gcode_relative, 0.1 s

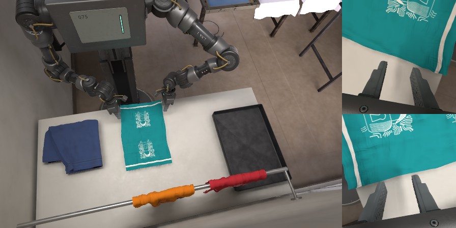R 310 -23 885, 25 20 -95, 97 -5 25, 41. L 309 246 886, 25 -19 -95, -97 -6 -25, 38. Base. Camera 865 91 2089, -38 14 -91, 20 98 7

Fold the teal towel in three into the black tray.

T1 G91 G1 X5.8 Y3.3 Z-1.6 A-1.6 B1.1 C0.0 S41.0
T2 G91 G1 X6.3 Y-3.2 Z-2.0 A1.6 B1.1 C0.1 S38.3
